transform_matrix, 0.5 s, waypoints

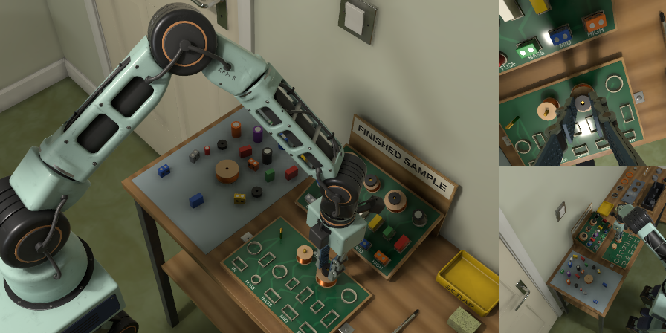R 465 -256 66, 0 0 -100, -9 -100 0, 23. Base. Camera -57 -614 1131, 42 48 -77, 74 -67 -1
matrix: 0.996 -0.086 0.003 0.465 -0.086 -0.996 0.001 -0.256 0.002 -0.001 -1.000 0.066; gripper: 0.023
base: 0.000 0.000 0.000

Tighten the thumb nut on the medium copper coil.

matrix: 0.922 -0.387 0.002 0.465 -0.387 -0.922 0.000 -0.256 0.002 -0.001 -1.000 0.066; gripper: 0.000
